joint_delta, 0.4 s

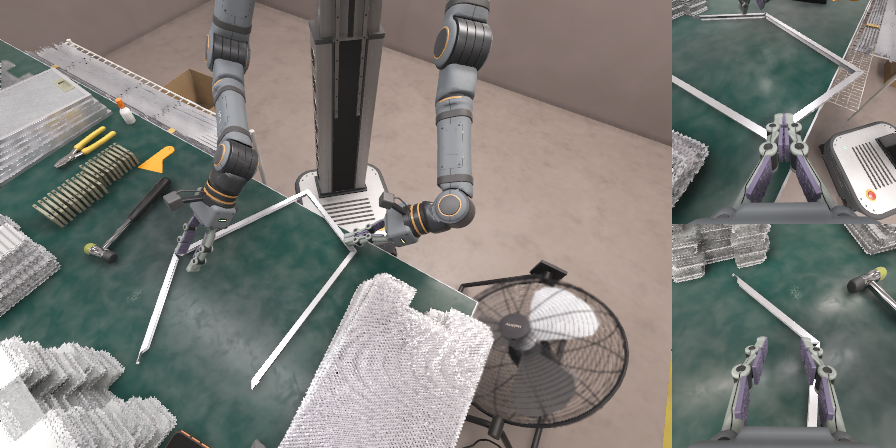R joints -5 22 95 -19 -69 -107, 484 -466 810, 37 -60 -71, -88 -47 -6, 44. L joints 40 -15 24 45 -77 69, 500 -120 787, -22 -79 -57, -96 26 0, 0. Torso joints 755. Camera 879 -245 1436, -54 13 -83, 20 98 1

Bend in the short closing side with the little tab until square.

R686583241742662319500 L510500473499516492500
